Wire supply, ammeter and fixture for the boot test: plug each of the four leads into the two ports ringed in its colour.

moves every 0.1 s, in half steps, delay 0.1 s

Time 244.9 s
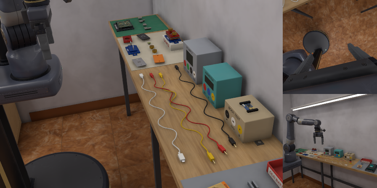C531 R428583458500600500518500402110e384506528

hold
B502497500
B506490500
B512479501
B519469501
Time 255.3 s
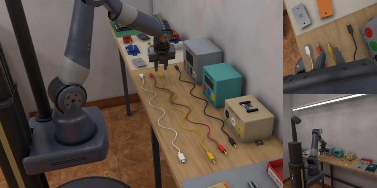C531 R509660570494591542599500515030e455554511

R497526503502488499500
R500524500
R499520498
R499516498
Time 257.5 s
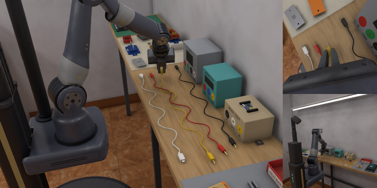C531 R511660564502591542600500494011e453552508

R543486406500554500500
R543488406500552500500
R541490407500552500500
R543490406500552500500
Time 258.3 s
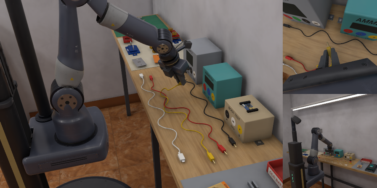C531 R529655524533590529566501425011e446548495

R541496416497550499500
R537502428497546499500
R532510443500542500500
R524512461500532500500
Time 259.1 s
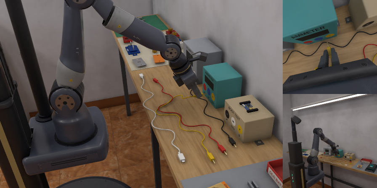C531 R541657503543590509521500402011e450550493

hold
hold
R504502499
R509504495
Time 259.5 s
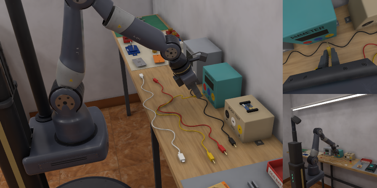C531 R541657503543590509520500402011e450550493

R514508491
R515510490
R518508491
R517504494
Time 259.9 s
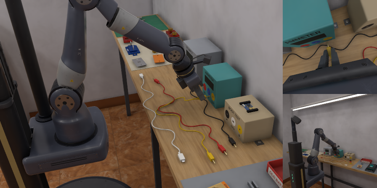C531 R544659501543590509520500402011e454551493

R514502497
R513500499
R511500502
R509498501
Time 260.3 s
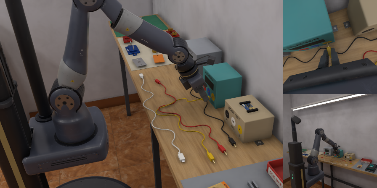C531 R547659501542590509521501402011e457552492

hold
R504498499
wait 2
R506498500
R513498499
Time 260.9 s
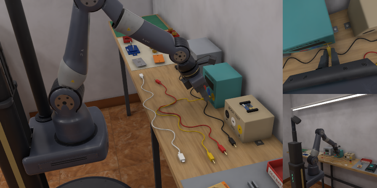C531 R548659501542590509521501402011e458552493

R520498501
R522500502
R525500503
R522500502
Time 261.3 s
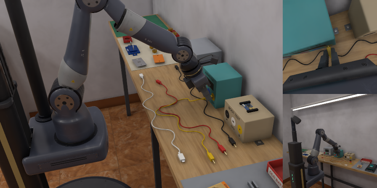C531 R550659502542590509521501402011e460553493

R520500501
R520500501500500494500
hold
hold
R508500499500500496500
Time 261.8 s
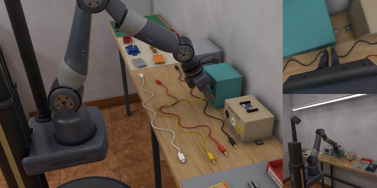C531 R550659502541591509521500402011e460553493

R499500498
R497500497499500498500
hold
hold
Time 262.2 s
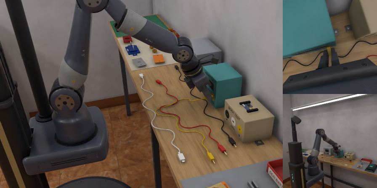C531 R550659502542590509521500402011e459553493

R499500498500502500513
hold
R497500499500500500500
R497498499
R497496499
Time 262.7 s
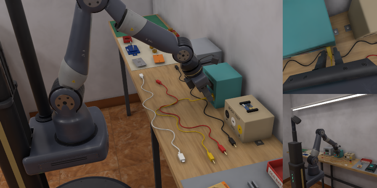C531 R550659502542590509520500402024e459553493

R495488498500502500500
R492478495500506500500
R488468485500514500500
R486464473500524500500
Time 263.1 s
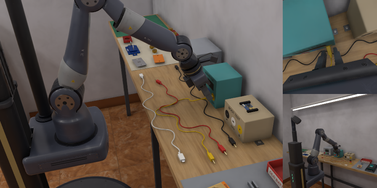C531 R549657501542590508518500402024e457552493

R488472451500536500500
R493486432500546500500
R498496422500550500500
R498500417500554500506
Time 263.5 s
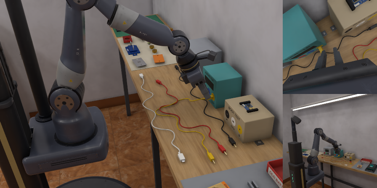C531 R547652491543590497493500400024e452550491

R498502415500554500500
R499502415500554500500
R499500415500556500500
R498502415500556500500
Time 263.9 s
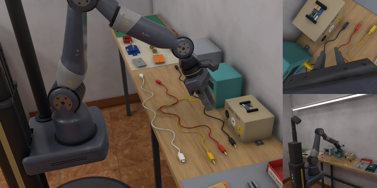C531 R547652473538590481455500411030e454551489

R499502415500556500500
R498502417500554500500
R499504419500552500500
R500510427500550500500
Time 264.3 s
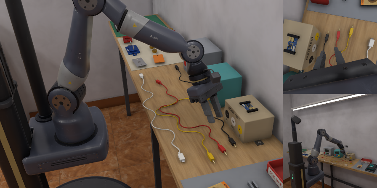C531 R547652455527591468423501436030e460553485

R503522441498544501500
R504528454498536501500
R504524466500524500500
R502514482500514500500
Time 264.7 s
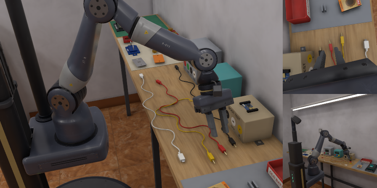C531 R548657442515591460406500465030e469558481

R502506493
R499502498
hold
hold
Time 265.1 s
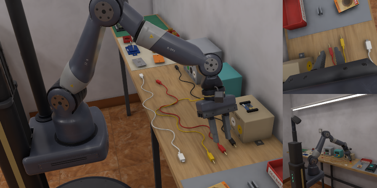C531 R548659439512591459404500471030e471560480

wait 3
R499498503
hold
hold
R498500501
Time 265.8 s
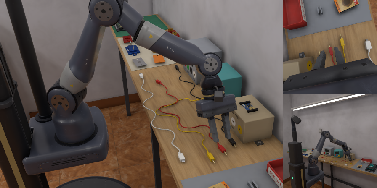C531 R548659439512591459404500471030e471560480

hold
R497504499
R499512498
R499520498
R499526498
R499528498500498500500
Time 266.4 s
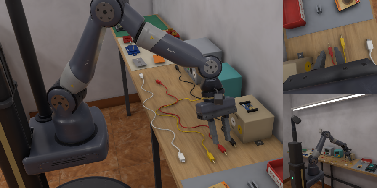C531 R548661439512591459404500471030e472561479

R500524500
R498518501
R498514501
R498508501
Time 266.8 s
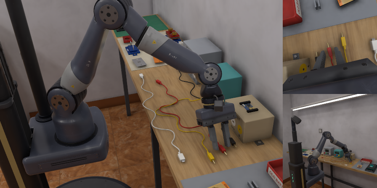C531 R548667439513591459405500470030e475562479

hold
hold
R500498500500500500470
hold
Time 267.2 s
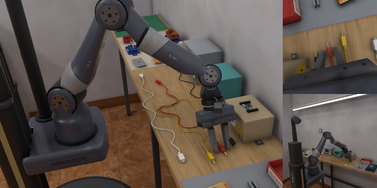C531 R548668439513591459405500470030e475563479

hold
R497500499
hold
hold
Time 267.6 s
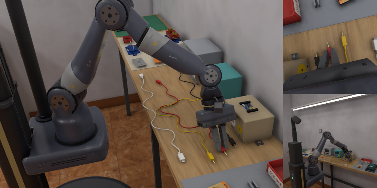C531 R548668439513591459405500470011e475563479

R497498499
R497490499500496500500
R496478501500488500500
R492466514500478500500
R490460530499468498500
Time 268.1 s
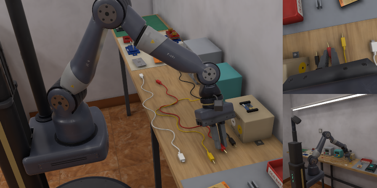C531 R548665440515591460407500464011e474562479

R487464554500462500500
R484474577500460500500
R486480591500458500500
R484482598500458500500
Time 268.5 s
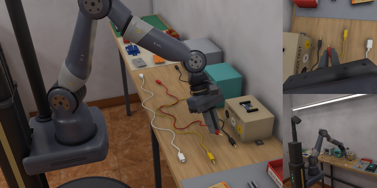C531 R545658453526590466421500439011e464555483

R485484600502458499500
R484486598502458499500
R484486598500458500500
R485486600501458502500
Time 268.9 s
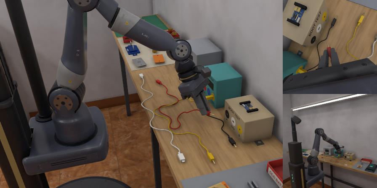C531 R542655474536590476444500417011e454551490

R485490600503458501500
R485494600502458499500
R485498600500456500500
R484502598500456500500
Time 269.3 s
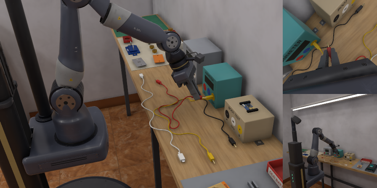C531 R538653496542590488473500404011e447549494

R488504592502458499500
R492506585503460501500
R497512570501462502500
R503514552500466500500
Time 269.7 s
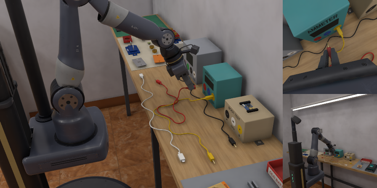C531 R536654516543590501504500400011e446549497

R505512535502476499500
R503508520502484499500
R501502508
R501500502500498500500
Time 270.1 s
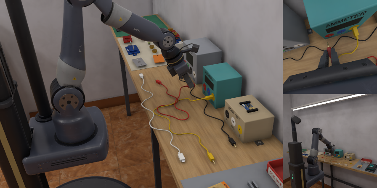C531 R537657523542590509520500402011e449549499

hold
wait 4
R499500496
hold
hold
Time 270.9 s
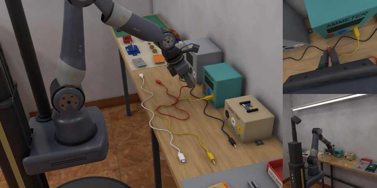C531 R537657523542590509520500402011e449550499

R500498500
hold
R501500497
R505502496
R510506494
R515510490
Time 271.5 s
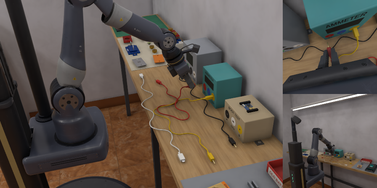C531 R537657522542590509520500402011e450550499

R519510488
R518506491
R516502496
R515500501
